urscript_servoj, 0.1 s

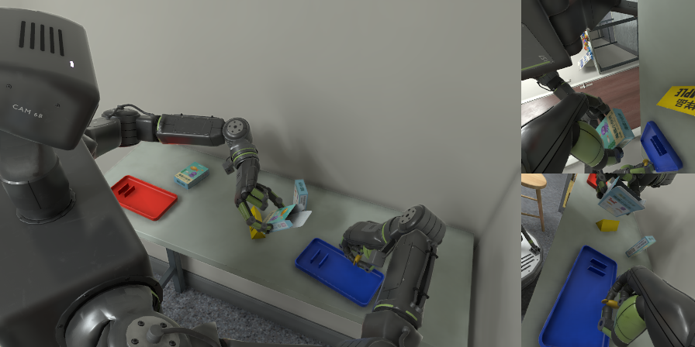R joints 60 23 -53 63 88 -83 -68, 544 -100 25, 1 -2 -100, -12 99 -2, 0, tips 18 34 106, 19 51 107, 7 45 64, -10 42 57, -22 41 52. L joints 52 47 -61 99 130 -65 -150, 422 53 112, 36 -82 -44, 92 40 1, 51, tips 15 -14 124, 24 -80 126, 6 -80 125, -10 -43 56, -22 -42 51. Torso joints 379. Base. Camera 41 -444 773, 43 63 -65, 83 -56 1
servoj([1.0534, 0.4002, -0.9324, 1.1078, 1.5360, -1.4425, -1.1867]) # right
rq_move(255) # right
set_thumb([0.018, 0.034, 0.106]) # right
set_index([0.019, 0.051, 0.107]) # right
set_middle([0.007, 0.045, 0.064]) # right
set_ring([-0.010, 0.042, 0.057]) # right
set_little([-0.022, 0.041, 0.052]) # right
servoj([0.9109, 0.8280, -1.0612, 1.7348, 2.2766, -1.1330, -2.6119]) # left
rq_move(119) # left
set_thumb([0.015, -0.014, 0.124]) # left
set_index([0.024, -0.080, 0.126]) # left
set_middle([0.006, -0.080, 0.125]) # left
set_ring([-0.010, -0.043, 0.056]) # left
set_little([-0.022, -0.042, 0.051]) # left
set_torso([0.379])
set_base([0.000, 0.000, 0.0000])

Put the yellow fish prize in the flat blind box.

servoj([1.0605, 0.4013, -0.9290, 1.1128, 1.5388, -1.4516, -1.1791]) # right
rq_move(253) # right
set_thumb([0.018, 0.036, 0.104]) # right
set_index([0.020, 0.046, 0.105]) # right
set_middle([0.007, 0.044, 0.065]) # right
set_ring([-0.011, 0.042, 0.057]) # right
set_little([-0.021, 0.041, 0.052]) # right
rq_move(157) # left
set_thumb([0.016, -0.031, 0.121]) # left
set_index([0.023, -0.073, 0.125]) # left
set_middle([0.006, -0.070, 0.123]) # left
set_base([0.000, 0.000, -0.0001])
